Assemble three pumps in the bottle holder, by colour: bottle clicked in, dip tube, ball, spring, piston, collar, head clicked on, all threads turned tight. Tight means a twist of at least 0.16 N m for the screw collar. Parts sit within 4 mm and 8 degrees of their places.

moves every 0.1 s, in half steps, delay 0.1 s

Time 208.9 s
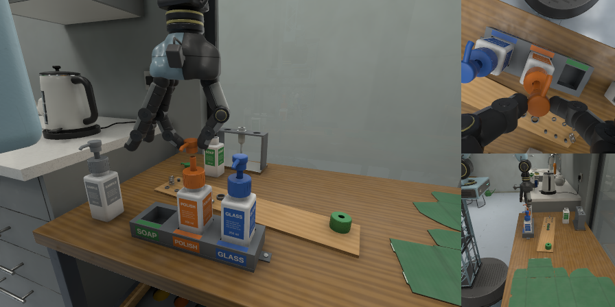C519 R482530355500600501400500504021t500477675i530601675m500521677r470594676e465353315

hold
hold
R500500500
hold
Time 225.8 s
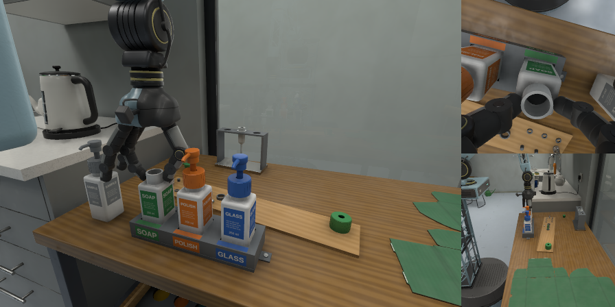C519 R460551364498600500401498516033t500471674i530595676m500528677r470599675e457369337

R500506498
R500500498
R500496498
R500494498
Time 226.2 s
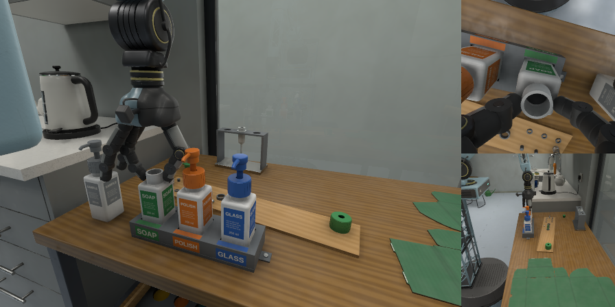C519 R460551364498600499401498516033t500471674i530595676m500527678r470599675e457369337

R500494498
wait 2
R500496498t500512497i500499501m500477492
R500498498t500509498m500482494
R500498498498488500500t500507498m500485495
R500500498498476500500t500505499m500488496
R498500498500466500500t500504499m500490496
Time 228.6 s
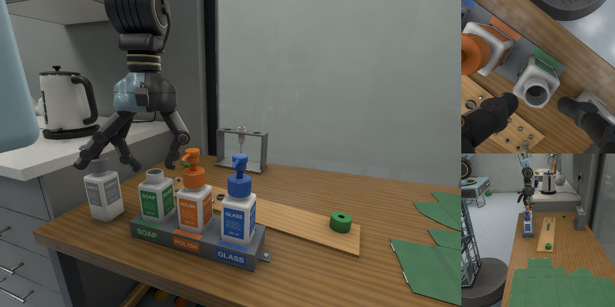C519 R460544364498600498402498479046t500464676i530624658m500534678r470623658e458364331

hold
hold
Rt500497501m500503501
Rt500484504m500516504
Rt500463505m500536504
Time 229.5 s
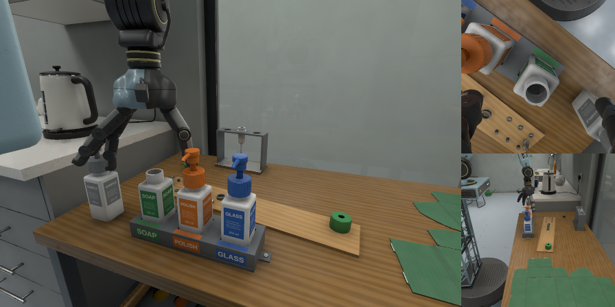C519 R460543364498600498402498479146t500416679i530624657m500586680r470625657e457363330

Rt500493497
Rt500495498
R508498513t500501499m500497499
R521496537500498500500t500506500m500493500
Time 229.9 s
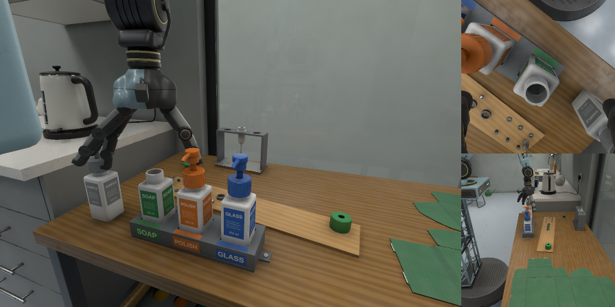C519 R460543365498600498402498479152t500409676i530624657m500589678r470625657e458363330

R533494562500496500500t500509500m500491500
R540492575t500510500m500490500e516514516
R543492581502498500500t500510499m500490499e517518520
R544492583502496500500t500508499m500490499e517520522
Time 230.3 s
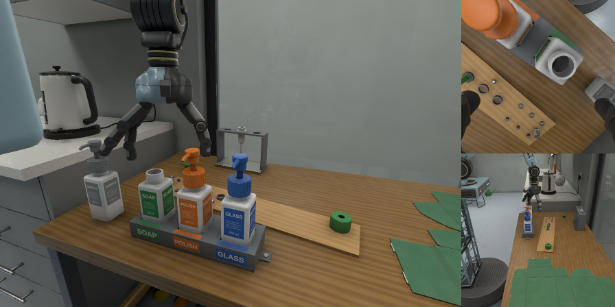C519 R467542377498600498403498477135t500419677i530624657m500578679r470625657e461365332

R546492585t500506500m500490500
R545494583502498500500t500506500m500490500
R544494583502496498500t500507500m500489500
R543496581t500508500m500489500
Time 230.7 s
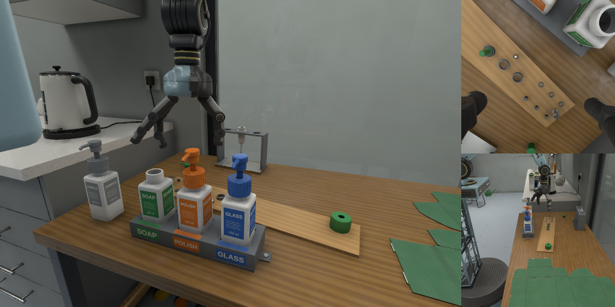C519 R476540394498600498403498475114t500427676i530624657m500565678r470625657e465370337

R544498583502496500500t500508499m500489500
R546500583t500508499m500489500
R545500583502498500500t500508500m500488498e516540532
R544500583502496498500t500509500m500488493
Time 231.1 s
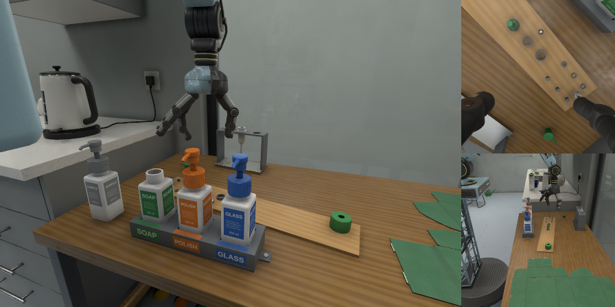C519 R485540411498600498404498473092t500437676i530624657m500551678r470625657e470377343

R542502583t500509500m500489488
R546502583502498500500t500510500m500490485
R545504583502498500500t500509499m500491489
R544506583502496498500t500510495m500496495
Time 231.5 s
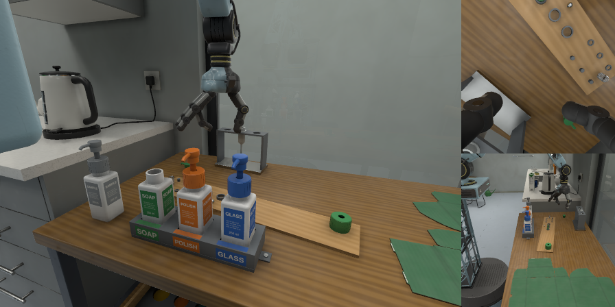C519 R495540429499600498404498471066t500447676i530624657m500535663r470625657e474387350

R542508583502496498500t500511490m500497499
R544510583504496499500t500511485m500496499e517564534
R545512581t500510487
R543512581502496500500t500509492
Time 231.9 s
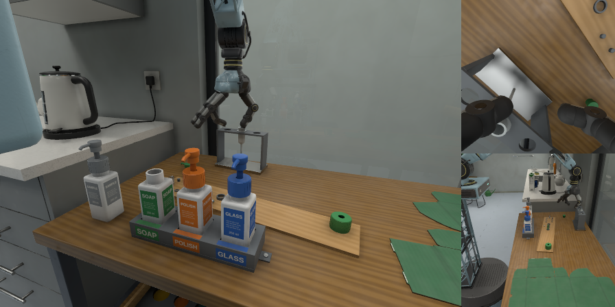C519 R505542448499600499405499468044t500463662i530624657m500530660r470625657e480404359

R538510572t500502502i500499501m500495499r500499501
R532510558502498498500t500495504i500501500m500499500r500501500
R519506536t500498499
R506502517t500502497m500502501
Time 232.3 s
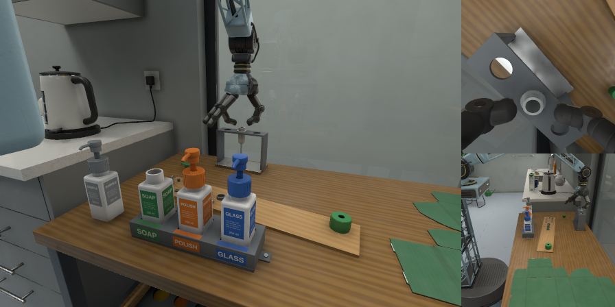C519 R511545460500600499406499466041t500463661i530625656m500528660r470625656e483417364

Rt500504497
hold
Rt500503499
hold
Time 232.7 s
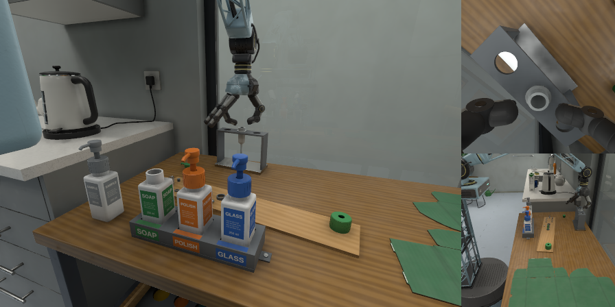C519 R511545461500600500406500466039t500467658i530625657m500529660r470624657e483418364

Rt500502500
R500508498
R498522498
R498530498
R500526500
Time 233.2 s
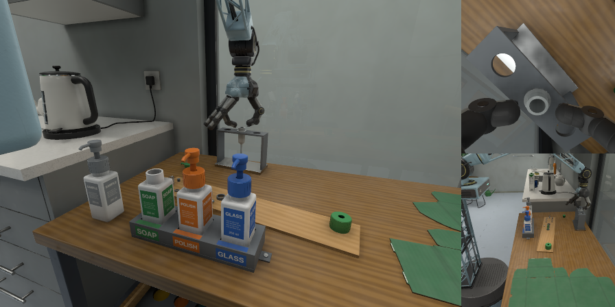C519 R511547461500600500406500466037t500469658i530625657m500529660r470624658e483418365

R500516500
hold
hold
hold
hold
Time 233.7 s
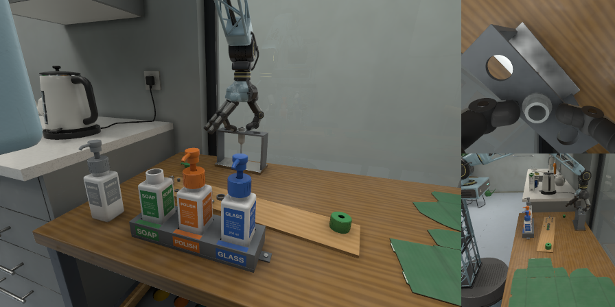C519 R511550461500600500406500466037t500469658i530625657m500529660r470624658e483421366

hold
R500502500t500503500m500496500
Rt500505500m500495500
R500502500m500495500
Rt500504500m500495500
Rt500503500m500495500
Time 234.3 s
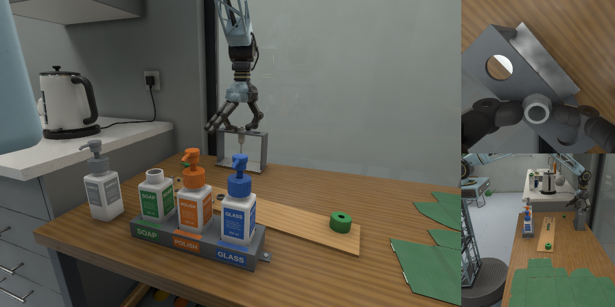C519 R511551461500600500406500466028t500473658i530625657m500524660r470624658e483421366

Rt500503500m500495500
Rt500500499i500499501m500498499
R500502498t500502498i500497503m500495497r500498502
Rt500503497i500494506m500494496r500494505
R500496500t500505498i500492507m500492497r500492506
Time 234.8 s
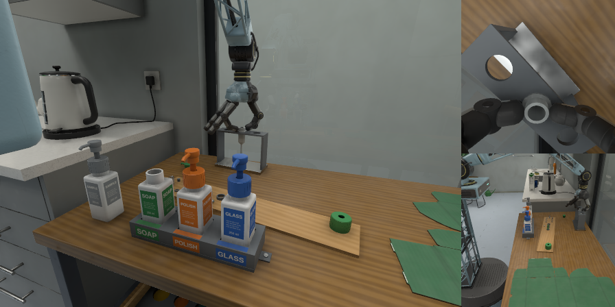C519 R511551461500600500406500466025t500473658i530623658m500521660r470623659e483421366

R500474500t500506498i500492506m500491497r500492506
R500444500t500506497i500492506m500491496r500492506
R500410498t500507497i500493505m500489496r500492505
R500390500i500492505m500489495r500492505
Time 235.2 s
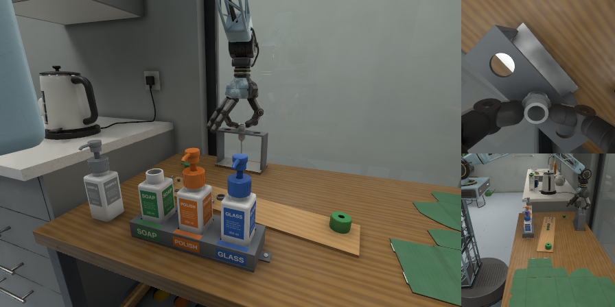C519 R511543460500600500406500466025t500473658i530613666m500521660r470613667e483414363

R500380500i500492505r500492505e488436473
R499382494i500492505r500492505e486438474
R486400474i500493504r500492505e483424462
R473422447e479410452
